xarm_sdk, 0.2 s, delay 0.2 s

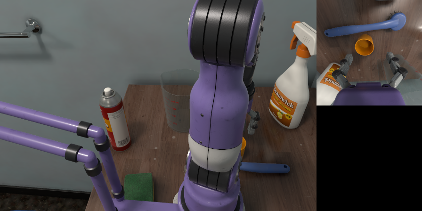R 183 -50 87, 0 1 -100, 0 100 1, 82. Camera -255 29 556, 74 14 -66, 13 -99 -8
arm.set_servo_cartesian([183.1, -50.3, 86.6, 179.2, 0.1, -180.0])
arm.set_gripper_position(850)

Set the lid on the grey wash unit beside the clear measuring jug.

arm.set_servo_cartesian([179.6, -67.7, 73.3, 180.0, 0.0, -180.0])
